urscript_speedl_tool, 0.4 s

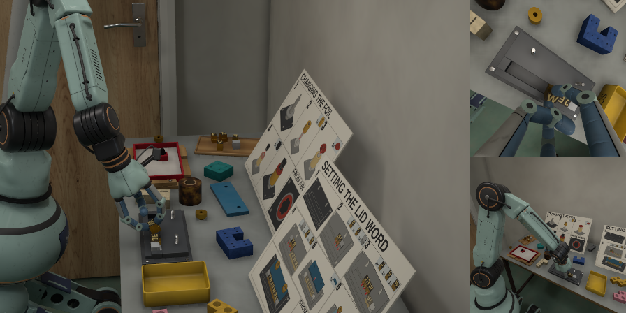R -173 844 1484, 40 92 6, 22 -3 -98, 25, tips 0 29 102, 15 7 146, -14 9 146. Base. Camera 901, 1 42 91, 100 -1 0

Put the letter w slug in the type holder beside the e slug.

speedl(in_tool([0.000, 0.000, 0.003, -0.02, -0.01, 0.05]), a=5)
rq_move(237)
set_thumb([0.000, 0.000, 0.000])
set_index([0.000, 0.000, 0.000])
set_middle([0.000, 0.000, 0.000])
set_base([0.000, 0.000, 0.000])
